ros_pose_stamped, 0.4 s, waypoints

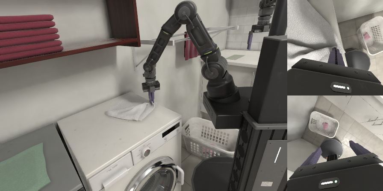R 433 -197 1144, 0 0 -100, 0 -100 0, 110. L 189 553 879, 12 4 -99, 30 -96 0, 4. Camera -745 458 1377, 89 14 -43, 11 -99 -10
right_pose: {position: {x: 0.4335, y: -0.1971, z: 1.1436}, orientation: {x: 1.000, y: 0.000, z: 0.000, w: 0.001}}
right_gripper: {position: 0.1100}
left_pose: {position: {x: 0.1888, y: 0.5532, z: 0.8791}, orientation: {x: -0.987, y: -0.149, z: -0.062, w: 0.011}}
left_gripper: {position: 0.0035}

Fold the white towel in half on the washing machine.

right_pose: {position: {x: 0.4334, y: -0.1971, z: 1.1436}, orientation: {x: 1.000, y: 0.000, z: 0.001, w: 0.000}}
left_pose: {position: {x: 0.1912, y: 0.5454, z: 0.8788}, orientation: {x: -0.987, y: -0.147, z: -0.062, w: 0.006}}
left_gripper: {position: 0.0245}
